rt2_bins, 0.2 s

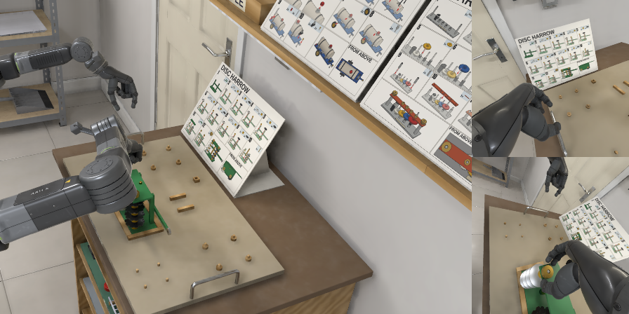R 483 52 154, 0 -1 -100, 68 73 -1, 37, tips 14 21 124, 24 72 125, 6 73 125, -10 40 66, -22 39 59. L 595 350 184, 0 -43 -90, -100 1 0, 22, tips 16 -21 124, 15 -73 126, 6 -43 74, -10 -40 66, -21 -39 59. Base. Camera 64 -1255 1157, 43 71 -56, 88 -46 9

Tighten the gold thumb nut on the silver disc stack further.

0 128 128 125 129 127 128 157 128 128 128 128 128 128 128 128 128 128 128 128 128 128 128 128 128 128 128 128 128 197 128 128 128 128 128 128 128 128 128 128 128 128 128 128 128 128 128 128
